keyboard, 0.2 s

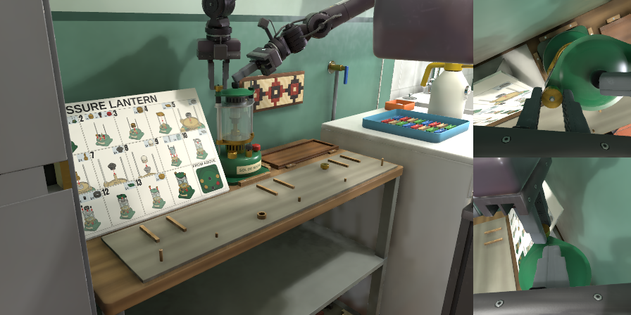R 2 142 1093, -80 49 -36, -41 0 91, 0. L -50 157 1052, -3 99 12, 98 0 20, 25. Base. Camera 433, 0 33 94, 100 0 0

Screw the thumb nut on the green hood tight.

L> f1 e25 x5
